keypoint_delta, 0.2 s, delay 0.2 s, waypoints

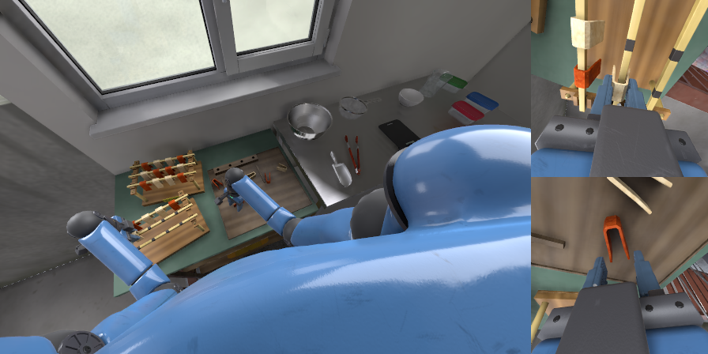R -148 828 320, -11 98 -16, 82 0 -58, 43. L -526 728 155, -6 100 7, 56 9 -82, 23. Base. Camera 877, 0 86 50, 100 0 0

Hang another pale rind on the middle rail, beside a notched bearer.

R501519500499500501499501501 L499514503501499498506502491 B500500500
